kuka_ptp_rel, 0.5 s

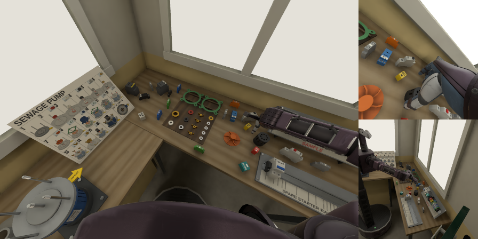R joints 71 67 -99 107 34 -68 95, 479 -348 123, -3 -3 -100, 81 -59 0, 48, tips 13 -2 105, 12 81 105, 5 36 62, -8 34 56, -18 33 50. Torso joints 713. Base. Camera 123 2 662, 56 5 -83, 8 -100 0

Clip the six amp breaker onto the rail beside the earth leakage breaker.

PTP_REL {A1 -0.11, A2 0.71, A3 -0.02, A4 0.35, A5 -0.16, A6 0.52, A7 0.01}
GRIP(48.5)
SET_base({forward 69.6, left 53.0, turn_left 6.31})
